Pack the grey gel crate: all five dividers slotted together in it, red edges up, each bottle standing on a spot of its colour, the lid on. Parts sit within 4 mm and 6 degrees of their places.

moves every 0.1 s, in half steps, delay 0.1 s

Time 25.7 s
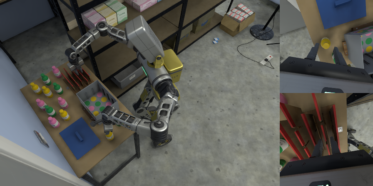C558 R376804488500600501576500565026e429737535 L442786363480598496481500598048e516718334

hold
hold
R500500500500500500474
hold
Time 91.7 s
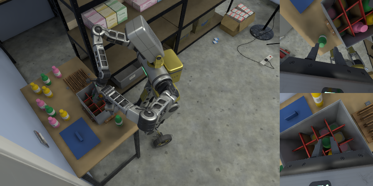C558 R413794428452585477456500590035e427719506 L451779393500600500512500599047e503711344

hold
R500496500
R500480500
R496458502
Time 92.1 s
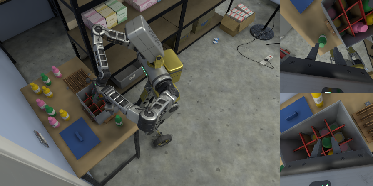C558 R413791428452585477456500590030e427718506 L451779393500600500512500599047e503711344

R488434508501502502500
R476420519500504500500e521462534
R453442539502506499500
R429472555500510500503
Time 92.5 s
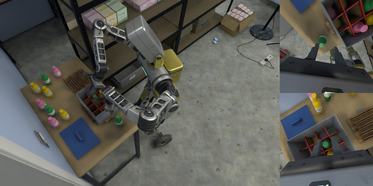C558 R405777434451585479460500592031e430712514 L452779393500600500512500599047e503711344

R418494563500512500500
R416500564500514500500
R417502566500514500500
R417502566500516500507
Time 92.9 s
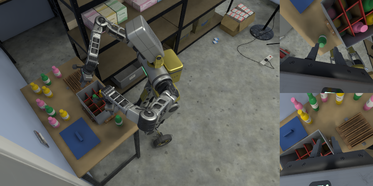C558 R386777448450585484470500595040e431717525 L451779393500600500512500599047e503711344

R417504566501516502500e504512525
R417506566501516502504
R417506566500518500500
R418508565500518500503
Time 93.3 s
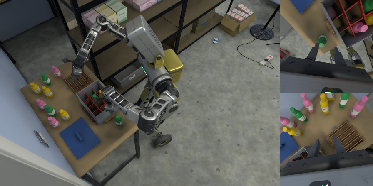C558 R368778463448585490482500598047e431720530 L451779393500600500512500599047e503711344

R418506565501518502500
R418506565501516502500
R418504563500516500500
R418506563500516500500
